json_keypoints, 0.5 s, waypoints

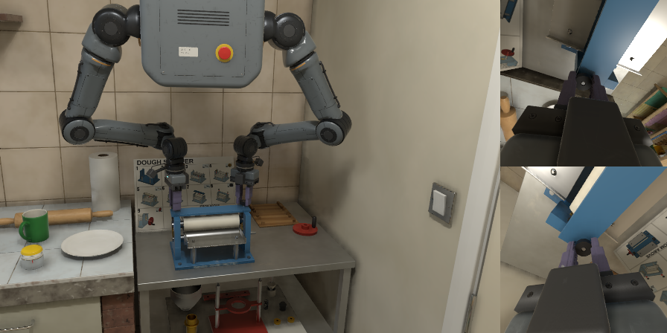R 202 -163 175, 0 0 -100, 56 83 0, 27. L 170 85 175, 0 0 -100, -95 -31 0, 27. Base. Camera -1299 46 761, 95 -14 -29, -14 -99 4
{"right": {"points": [202.1, -163.5, 295.1, 188.9, -182.8, 175.1, 215.5, -143.9, 175.1]}, "left": {"points": [170.4, 84.7, 295.3, 147.9, 77.4, 175.3, 192.7, 92.1, 175.3]}, "base": [0.0, 0.0, 0.000]}

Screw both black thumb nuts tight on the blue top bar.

{"right": {"points": [200.8, -161.6, 295.1, 191.0, -161.0, 175.1, 211.0, -162.4, 175.1]}, "left": {"points": [170.2, 84.7, 295.2, 162.6, 91.3, 175.2, 177.7, 78.2, 175.2]}}
